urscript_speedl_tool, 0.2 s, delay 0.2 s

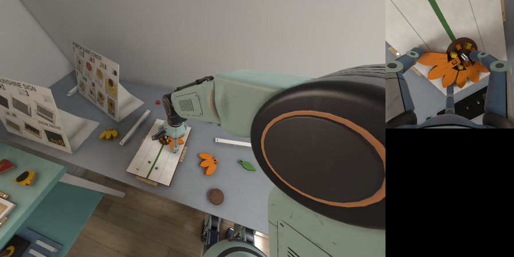R -95 535 307, -19 98 7, -20 -10 97, 104, tips 0 -65 146, 45 26 147, -55 33 146. Base. Camera 574, 0 83 56, 100 0 0

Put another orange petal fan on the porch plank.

speedl(in_tool([0.000, 0.000, 0.000, 0.00, 0.00, 0.00]), a=5)
rq_move(35)
set_thumb([0.000, -0.022, 0.000])
set_index([0.054, 0.028, 0.000])
set_middle([-0.029, 0.016, 0.000])
set_base([0.000, 0.000, 0.00])
